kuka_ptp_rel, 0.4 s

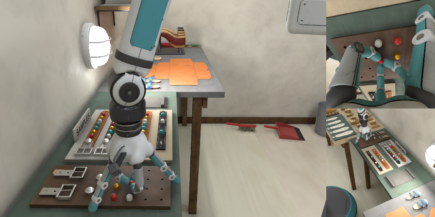R joints -44 70 90 0 19 81, 437 362 7, 0 0 -100, 79 -61 0, 10, tips 0 -12 132, 100 -32 140, 8 10 132, -8 11 132, -102 -33 138. Torso joints 867. Base. Camera 134 798 437, 41 -82 -40, -90 -44 -1

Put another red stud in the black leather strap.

PTP_REL {A1 2.26, A2 -4.57, A3 5.05, A4 0.02, A5 -0.43, A6 -5.13}
GRIP(0.0)
SET_index({index_x -6.9, index_y 1.9, index_z 4.1})
